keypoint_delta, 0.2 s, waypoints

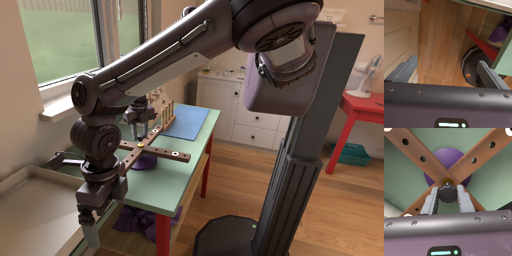R -179 446 782, 0 100 0, 80 0 60, 32. L -158 413 348, 0 100 0, 16 0 99, 110. Base. Camera 568, 3 45 89, 100 -7 0

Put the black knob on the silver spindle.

R500510499525501520474501481 L500500500501500500501500500
